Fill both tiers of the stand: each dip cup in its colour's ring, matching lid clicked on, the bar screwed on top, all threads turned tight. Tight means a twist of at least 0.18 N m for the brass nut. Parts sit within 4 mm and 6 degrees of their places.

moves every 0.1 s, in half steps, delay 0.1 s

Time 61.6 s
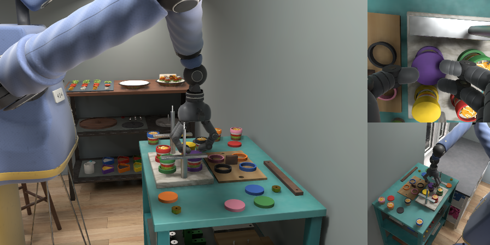C516 R509611549499600501402500480027t500474658i515524660m485524660e496482449

R497518501e505510504
R499520502
R499528502t500499501
R499532502t500502500i500499500m500498500
R499532502t500504499i500496500m500496500
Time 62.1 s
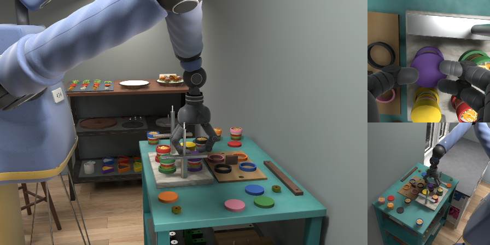C516 R509613549500600501402500480028t500474657i515524658m485524658e497482450

Rt500508499i500493500m500493500
Rt500510498i500491499m500491499
Rt500508499
R504526501t500504501i500494501
R504518501t500500502i500498502m500495502
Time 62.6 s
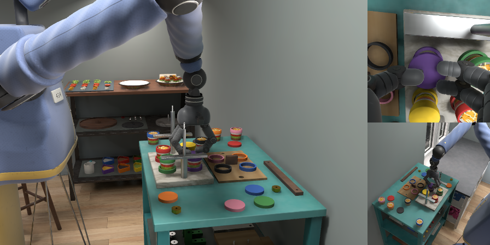C516 R508613549499600501402499480014t500483653i515519654m485521655e497483450

R502510501t500497503i500500503m500498503
R502498501t500495504i500501504m500502504
R502486501t500494504i500502504m500503504
R508472501499502497500t500492507i500506506m500506506
R517456499499504497500t500484513i500512509m500512509
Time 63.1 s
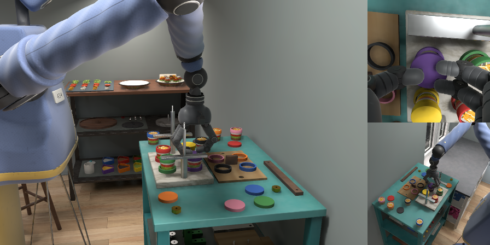C516 R509612549499600501402499480018t500480656i515520658m485520658e496481450

R544448496500510500500t500478514i500522514m500522514e484478490
R572448488500516500500e485482489
R588454477499522502500i500512506m500512506e490492486
R590464465499524502500e493500483
R584474452500526500500t500497501e491504476
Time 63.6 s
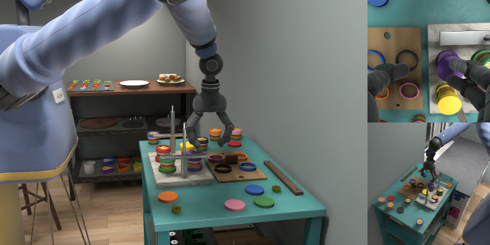C516 R526600545498600501400498494063t500457672i515542673m485543673e492477447

R578486440500528500500t500500499e491512471
R571500427500528500500t500499499e493522464
R562514422500528500500e495528460
R553528419498528499500
R547538419498526499500
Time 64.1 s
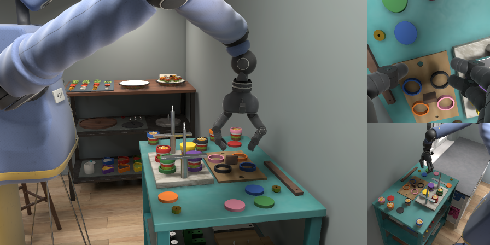C516 R546600526497600502402496519066t500455672i515543673m485543673e490482437

R540544419499526502500
R536548419500526500500e495542460
R531548422500522500500e492538461
R526544429500518500500e495536466
R520534448498514499500
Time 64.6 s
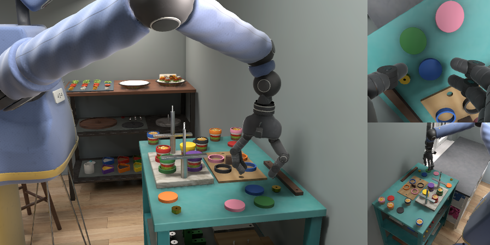C516 R557613504495600503409494541066t500455672i515543673m485543673e488492426

R512524464498510499500
R506510483
hold
hold
hold
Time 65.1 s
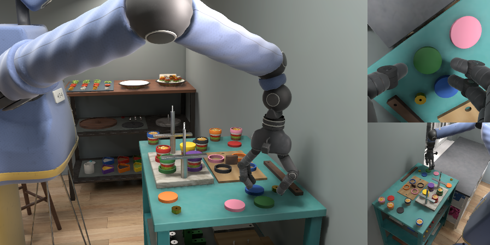C516 R560618497495600503411494546066t500455672i515543673m485543673e488495424

hold
hold
R497512501
R497526501
R498536499
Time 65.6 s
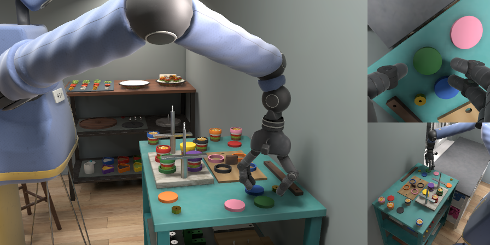C516 R560620497496600503411495546066t500455672i515543673m485543673e488496424

R499534502
R497528501
R497518501t500503497i500496494m500496494
R497512501t500505492i500495492m500495492
R497510501t500505493i500495493m500496493
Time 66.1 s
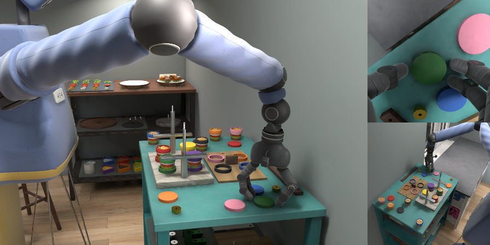C516 R560628497496600503411495546059t500458668i515539668m485539668e490500424

R497508501t500503495i500496493m500496493
R497508501t500502497i500496494m500496494e503504503
R499508504t500501498i500496496m500496496
R497506503t500502497i500496498m500496498
R497506501t500501501i500501500m500501500
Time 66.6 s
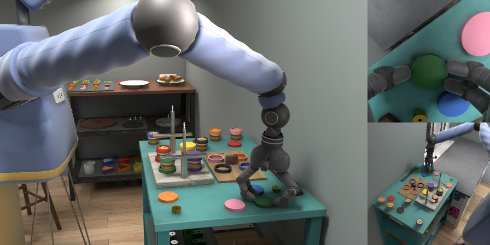C516 R560630497496600503411495546050t500461661i515534661m485534661e491501425

Rt500504503i500497499m500497499
Rt500510502i500494498m500493498
Rt500514500i500490497m500489497
R495504502t500513498
Rt500514494i500489495m500488495
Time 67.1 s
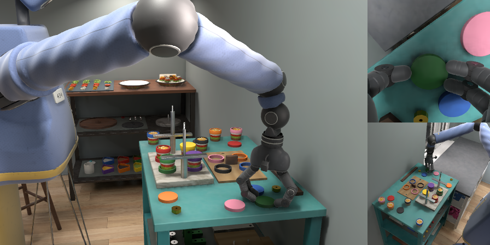C516 R560630497497600503411496546049t500463663i515534661m485534661e491501424

hold
hold
R495486502
R494466506
R482444521500498500500
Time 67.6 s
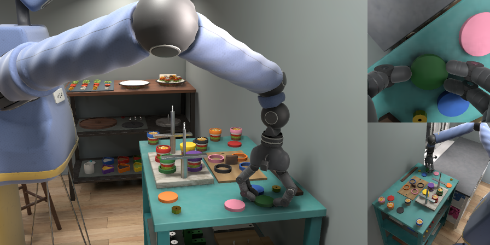C516 R560628497496600503411495546049t500463662i515534660m485534661e490500424

R468434538
R456434555500496500500e494466511
R448440565500496500500e497466516
R445442570500496500500e498468518
R443444569502494501500e498472518
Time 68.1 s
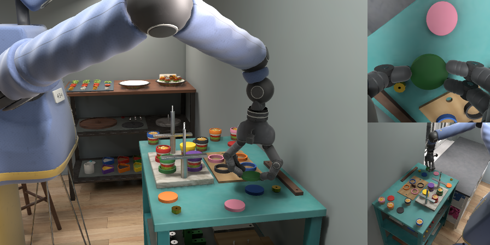C516 R549612511497600503410496543049t500463662i515534660m485534661e488490427

R441446569502494501500
R437450567502494501500
R431458567502494501500
R427466566501494503500
R421478564499494502500e506482521
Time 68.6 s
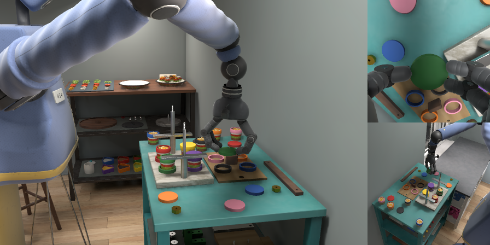C516 R531600529497600504408496538049t500463662i515534660m485534661e487483432

R416486560500494500500e505484523
R411494556502494501500e505490516
R408498547502494501500e505496510
R403502537502494501500e504500506
R402506526501494503500e502502501
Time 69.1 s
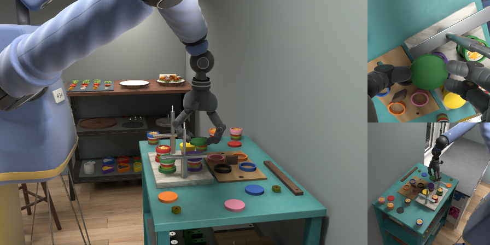C516 R508599542498600504406497533049t500463662i515534660m485534661e489479438

R404508516501496503500e499504496
R411508508502496501500e498504493
R430506501e497506490
R453504501501498503500e497506490
R477502500
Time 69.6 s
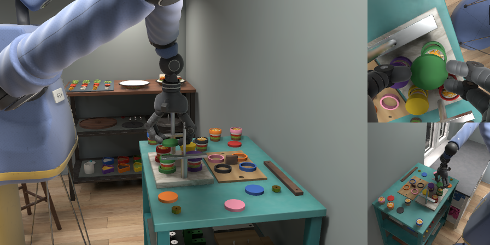C516 R487601544498600505405496530049t500463662i515534660m485534661e488478438

R491500501
hold
hold
R499516504499500504500
R497534503497500508500
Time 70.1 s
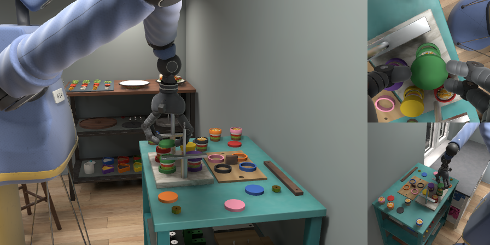C516 R486603544496600505405494530049t500463662i515534660m485534661e489479438

R497542501
R499540502499500502500
R497532503
R497522503
Re502504501
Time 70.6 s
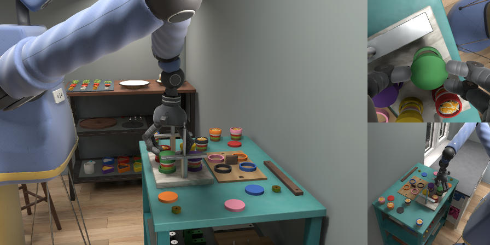C516 R486613544493600504405492530049t500463662i515534660m485534661e494486441

R497502501
R497498501
hold
Rt500510498i500491497m500491497
R499496502t500503499i500497499m500497499
R499494502t500499501i500501500m500501501
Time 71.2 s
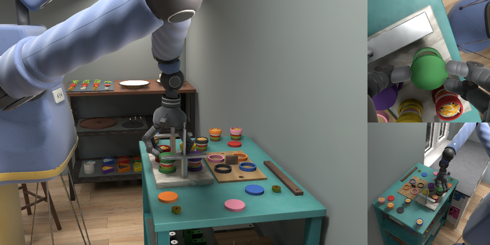C516 R486613544493600504405492530049t500463662i515534661m485534661e494486441

R497490503t500498503i500502502m500502504
R497486503t500496506i500504504m500504506
R497478503497500497500t500496506i500505506m500504507
R497472503496500494500t500500504i500495498m500496496
R497478503498500493500t500514493i500487495m500488493
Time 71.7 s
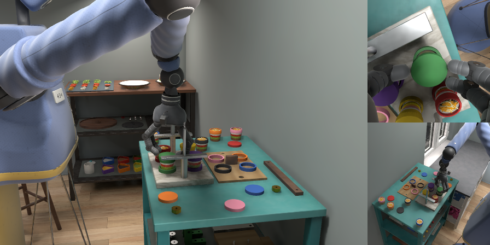C516 R486609544494600503405494530059t500458668i515539665m485539668e493482442

R497488501498500493500t500516489i500488495
R497496501498500495500t500511491i500492498m500491498
R497500503498500495500t500502496
R497502501m500497500
R497502501t500501500
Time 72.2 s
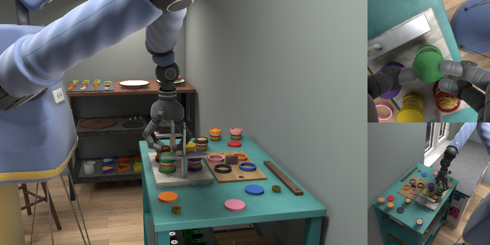C516 R486608544500600501405499530030t500473658i515525660m485525660e493480444

R497502501t500502500
R499502502
R499504502
R497504503
R497506503
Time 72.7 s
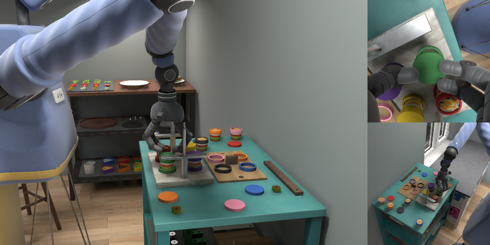C516 R486609544500600501405499530028t500474658i515525660m485524660e494481444

R497508501
R497512501
R497514501
R497516501e504510499
R499522502
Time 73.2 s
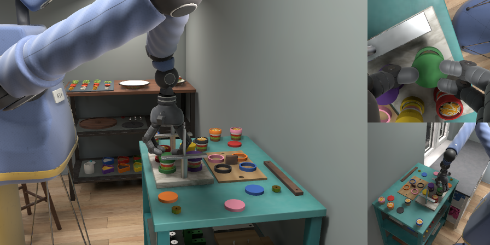C516 R486612544500600501405499530028t500474658i515524659m485524659e495483445

R499528502t500501500m500499500
R499532502t500504500i500498500m500498500
Rt500507499i500495500m500495500
Rt500510498i500492499m500492499
Rt500510498m500491499
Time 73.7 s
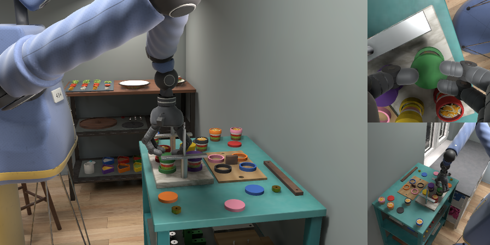C516 R486613544500600501405499530024t500477655i515523656m485523656e495484445

Rt500506500
R503524499t500501502i500497502m500497502
R501526498t500498504i500499504m500500504
R501528498t500496504i500500504m500502504
Rt500494505i500501505m500503505
Rt500493505i500502505m500504505
Ri500503506m500505506
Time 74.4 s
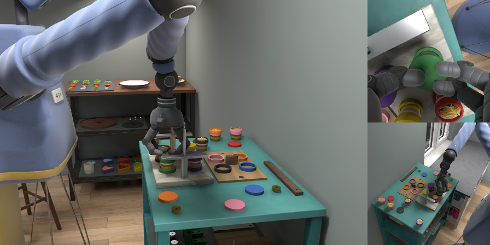C516 R486614545499600501405498530012t500484652i515519654m485517654e495485445

Rt500492506
R503526499i500504506m500506506
R503520499
R501512498
R500502500
R499492502t500493505
R503476510499496497500t500492507i500506506m500508506
R512460521501492498500t500485513i500513511m500516512e490474511
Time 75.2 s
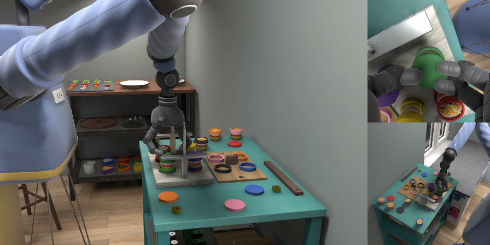C516 R487612544499600501405499530023t500477658i515523659m485522659e495483445

R531450546500484500500t500481513i500516511m500518512e497466528
R551452568499474502500i500514508e509472549
R563460581499468502500t500492503i500510505m500509504e516480565
R566468584499464502500t500496501e519484570
R563476581502462501500e519490570
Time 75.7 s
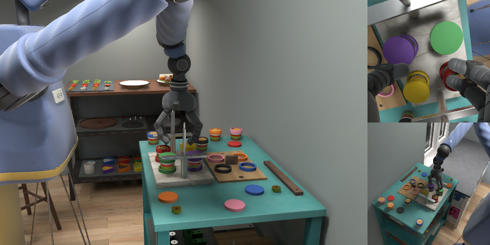C516 R499601560498600500400498509063t500457672i515542673m485542673e497475460

R563480581502462501500t500500499e519492574
R561490580500462500500t500501499e520496579
R563496583500462500500t500501500e520500585
R565504583500462500500t500499500e520506589
R565510583500464500500e519508593
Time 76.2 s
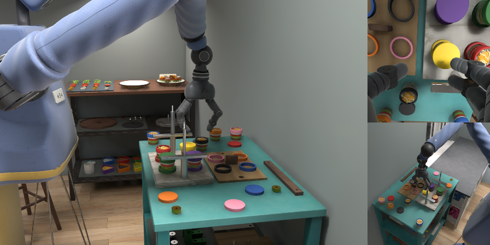C516 R517598581496600499404496473065t500456672i515543673m485543673e501473484

R567518584500464500500t500499500e517514599
R567522584500468500500e515520600
R565530583500474500500e515528600
R563536581501484498500e515536598
R563540581501492498500e514542596
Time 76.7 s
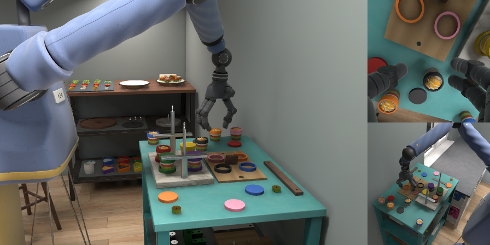C516 R535604604494600497416493446066t500455672i515543673m485543673e505478512

R562542578
R560542578
R556540572
R543530555
R528520537
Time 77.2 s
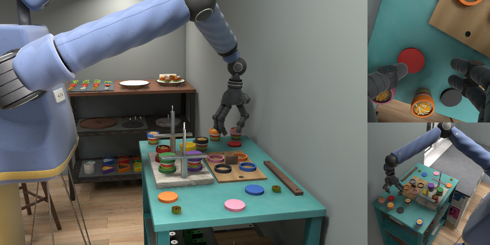C516 R551615624493600497417493444066t500455672i515543673m485543673e506490536

R513508517
R502502505
hold
hold
R498514499501500498500
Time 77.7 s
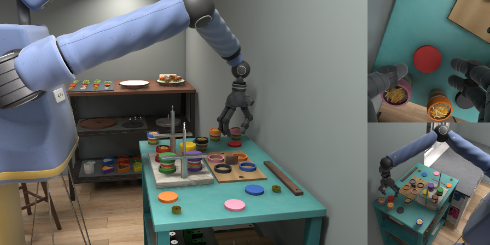C516 R554617627494600497417494445066t500455672i515543673m485543673e506492538

R500528500
R500536500501500498500
R500536500
R496530499
R498520499t500503497i500496494m500496494
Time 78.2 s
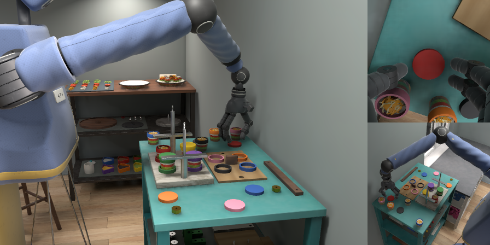C516 R554626627495600498417495445066t500455672i515543673m485543673e509497538

R497512501t500506492i500495492m500495492
R497510501i500496493m500495493
R497508501t500503494i500496492m500496492
R498510499t500501497i500496494m500496494
R497510501t500501498i500496496m500496496
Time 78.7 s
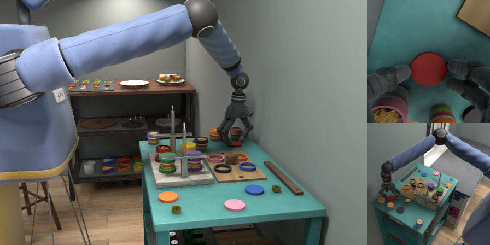C516 R554629627496600498417495445052t500462663i515536663m485536663e509500538

R497508501t500502497i500496499m500495499
R497504501t500502502i500499500m500499500
Rt500506503i500496499m500496499
Rt500512501i500492497m500492497
Rt500514499i500490497m500491497
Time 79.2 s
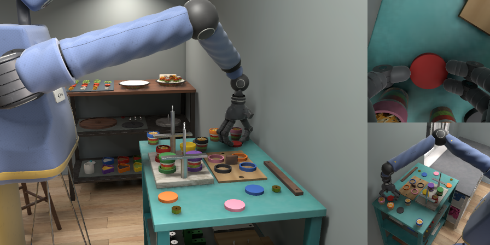C516 R555630627496600498417496445050t500462663i515534661m485534661e510500538

Rt500514497i500489496m500489496
R496506499t500514494
hold
hold
R496484499
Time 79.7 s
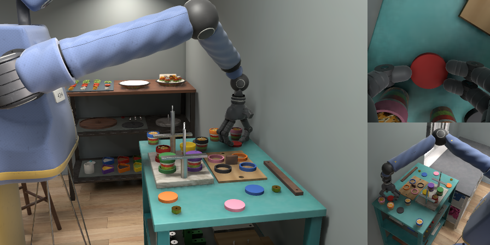C516 R555631627496600498417496445048t500463662i515534661m485534661e510500538

R493464496
R482444477e491458476
R466436457500498500500
R455432438
R450438428500498500500
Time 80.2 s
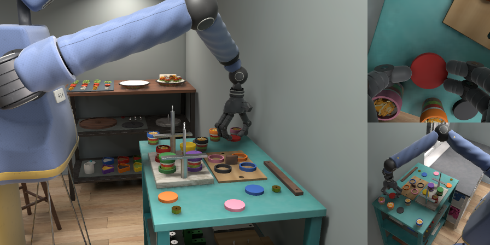C516 R550619620497600498417496444048t500463662i515534661m485534661e508488526

R448442423500496500500
R447444425
R445444426499496502500
R440450427499494502500
R437456426e478462414
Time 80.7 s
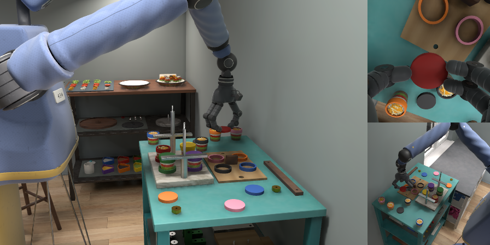C516 R536604600498600499419497441048t500463662i515534661m485534661e504475501

R432464426499496502500e478466416
R421480435499496502500e482478422
R409494444499496502500e487490432
R402504452499496502500e490496444
R400506458499496502500e490498450
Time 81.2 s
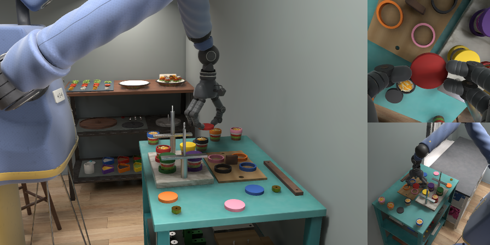C516 R516599582498600500421498438048t500463662i515534661m485534661e499469481

R399506461499496502500e491500457
R398506463499496502500e492500461
R402506466500496500500e493498466
R412506468e493500470
R430504476499498502500e496502480
